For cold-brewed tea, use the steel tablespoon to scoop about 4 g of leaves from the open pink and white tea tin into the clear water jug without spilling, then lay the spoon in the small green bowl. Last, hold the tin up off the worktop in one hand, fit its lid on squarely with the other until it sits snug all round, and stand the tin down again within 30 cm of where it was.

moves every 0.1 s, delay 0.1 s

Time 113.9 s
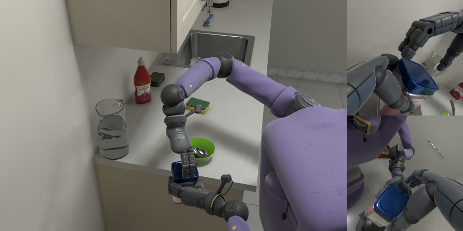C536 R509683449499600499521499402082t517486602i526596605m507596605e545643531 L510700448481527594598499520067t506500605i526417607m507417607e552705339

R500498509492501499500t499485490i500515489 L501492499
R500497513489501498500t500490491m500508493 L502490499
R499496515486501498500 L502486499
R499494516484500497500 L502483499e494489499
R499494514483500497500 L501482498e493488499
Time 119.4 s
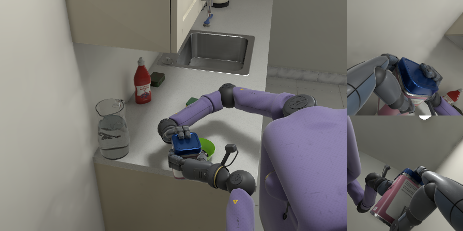C536 R509677451518524405504403477082t517469590i526613592m507613592e555682542 L511670446481526595598498520067t506500604i526417607m507417607e543687339

Rt489511508
Rt491517511i500495506m500495506
Rt494516509i500495506m500495506
Rt496516507i500494506m500494506
Rt494522506i500494506m500494506
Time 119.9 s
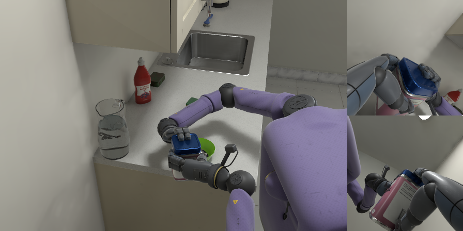C536 R509677452518524404504403477082t506484600i526609600m507609600e555681542 L510670445481526595598497520067t504500604i526417607m507417607e543687339

Rt495526505i500494505m500494505 Lt512466499
Rt497523503i500493505m500493505
Ri500489506m500489506 L502497501
Rt501512501i500485506m500485506
Ri500487505m500487505
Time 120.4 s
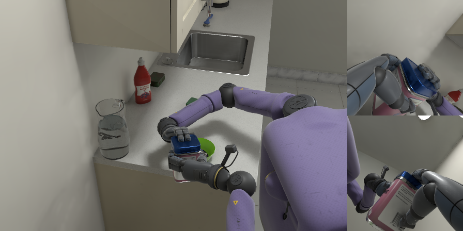C536 R508676452518523404504403477082t498505604i526604604m507604604e555681542 L510670445481526595598497521067t507500605i526418607m507417607e543687339

Ri500492502m500492502
Ri500496500m500496500
Ri500499499m500499499
Ri500498499m500498499
Ri500496500m500496500
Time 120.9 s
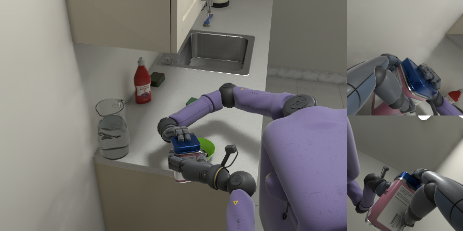C536 R509676452517523404504403477082t498507604i526605602m507605602e555681542 L510670445481526595598497521067t507500605i526418607m507417607e543687339

Ri500494502m500494502
Ri500492504m500492504
Ri500491506m500491506
Ri500493505m500493505
Ri500493505m500493505
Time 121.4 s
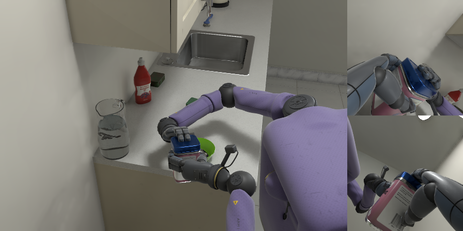C536 R508676452518523404504403477082t498507604i526604604m507604604e555681542 L510670445481526595598497521067t507500605i526418607m507417607e543687339

Ri500491505m500491505
Ri500490504m500490504
Ri500493502m500493502
Ri500499499m500499499
Ri500502497m500502497
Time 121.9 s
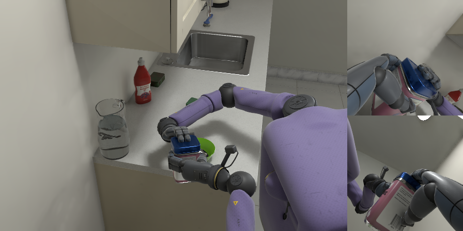C536 R508676452517523404504403478081t498507604i526603604m507603604e555681542 L510670445481526595598497521067t507500605i526418607m507417607e543687339

Ri500502497m500502497
Ri500499499m500499499
Ri500494502m500494502
Ri500489505m500489505
Ri500489506m500489506
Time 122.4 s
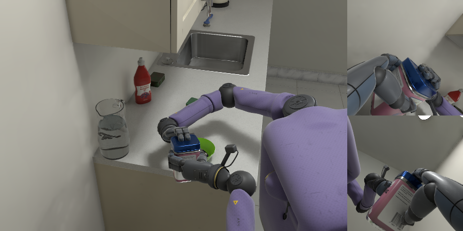C536 R509676452518523404504403477082t498508604i526607601m507607601e555681542 L510670445481526595598497521067t508500605i526418607m507417607e543687339

Ri500491506m500491506 Lt507466498
hold
Ri500491505m500491505
Ri500490504m500490504
Ri500490503m500490503
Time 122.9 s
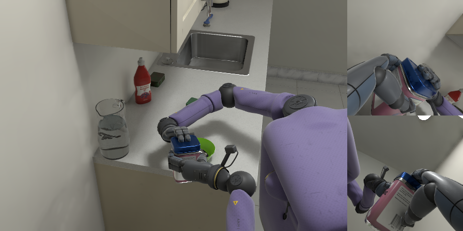C536 R509676452518523404504403478081t498506604i526603605m507603605e555681542 L510670445481526595598497521067t507500605i526417607m507417607e543687339

Ri500494501m500494501
Ri500497500m500497500
Ri500498499m500498499
hold
Ri500495501m500495501
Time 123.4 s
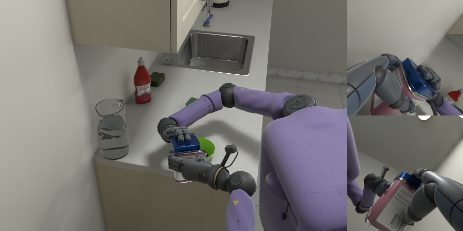C536 R509676452518523404504403477081t498508604i526605602m507605602e555681542 L510670445481526595598497521067t507500605i526417607m507417607e543687339

Ri500494503m500494503
Ri500492505m500492505
hold
Ri500492505m500492505
Ri500491505m500491505
